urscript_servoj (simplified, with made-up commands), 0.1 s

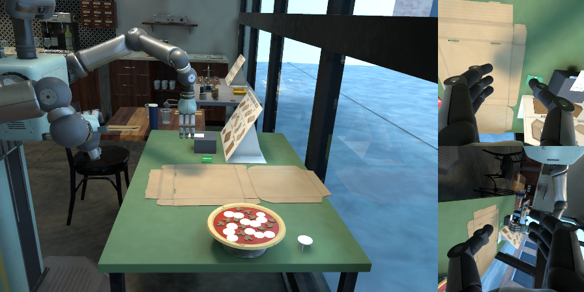R joints 43 96 -29 104 -81 74 12, 368 -349 1122, -7 92 -38, -21 36 91, 63, tips 0 -41 145, 23 40 147, 0 40 147, -23 40 147. L joints 117 16 -119 78 -75 29 61, 610 123 980, 0 1 -100, -3 100 1, 64, tips 0 42 145, 23 -40 147, 0 -40 147, -23 -40 147. Torso joints 676. Base. Camera 656 -1282 1459, 6 93 -36, 100 -5 4
right: servoj([0.7454, 1.6712, -0.5110, 1.8219, -1.4191, 1.2857, 0.2058])
right: rq_move(127)
right: set_thumb([0.000, -0.041, 0.145])
right: set_index([0.023, 0.040, 0.147])
right: set_middle([0.000, 0.040, 0.147])
right: set_ring([-0.023, 0.040, 0.147])
left: servoj([2.0421, 0.2784, -2.0855, 1.3653, -1.3005, 0.5134, 1.0697])
left: rq_move(126)
left: set_thumb([0.000, 0.042, 0.145])
left: set_index([0.023, -0.040, 0.147])
left: set_middle([0.000, -0.040, 0.147])
left: set_ring([-0.023, -0.040, 0.147])
set_torso([0.676])
set_base([0.000, 0.000, 0.0000])

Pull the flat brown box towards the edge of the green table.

right: servoj([0.9135, 1.5139, -0.6949, 1.7991, -1.4034, 1.2844, 0.2293])
right: rq_move(126)
left: rq_move(125)
left: set_index([0.023, -0.041, 0.147])
left: set_middle([0.000, -0.041, 0.147])
left: set_ring([-0.023, -0.041, 0.147])
set_base([0.000, 0.000, 0.0001])
